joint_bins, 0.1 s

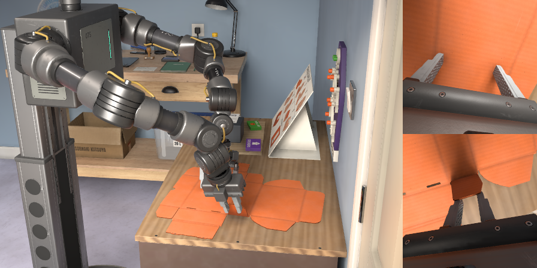R joints 81 32 -113 77 -39 5 50, 619 -213 52, 19 36 -91, 98 -9 17, 28. L joints 77 0 -110 68 -56 0 68, 527 -21 16, 0 -20 -98, -100 1 0, 96. Torso joints 822. Base. Camera 901 -1486 785, -26 90 -36, 96 27 -2

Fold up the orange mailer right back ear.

130 117 127 116 119 139 128 64 128 128 128 128 128 128 128 223 128 128 128 128
